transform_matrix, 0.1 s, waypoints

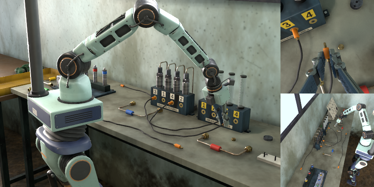R 592 -301 84, 41 3 -91, 6 -100 0, 13. Base. Camera -597 -1366 700, 54 78 -30, 82 -57 1
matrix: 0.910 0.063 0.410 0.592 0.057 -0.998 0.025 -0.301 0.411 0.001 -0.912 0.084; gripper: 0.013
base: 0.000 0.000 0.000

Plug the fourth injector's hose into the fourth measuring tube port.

matrix: 0.894 0.175 0.412 0.618 0.158 -0.985 0.075 -0.295 0.418 -0.002 -0.908 0.070; gripper: 0.000
